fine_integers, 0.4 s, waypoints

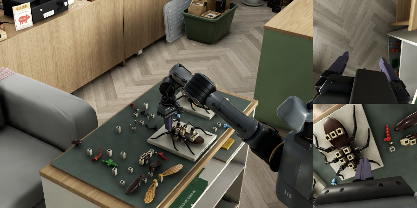R 167 -702 943, -2 4 -100, 98 18 -1, 0. L 461 -37 707, 0 0 -100, 0 -100 0, 94. Base. Camera 1135 634 2110, -47 -70 -54, -84 55 2
16667,-70164,94346,-19834,-23857,-235,0,46064,-3717,70682,-31414,3,12,9400,0,0,0

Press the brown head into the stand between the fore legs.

26450,-66893,94193,-17553,-24229,-1282,5719,46150,-3665,70692,-31410,3,6,9400,2,12,2
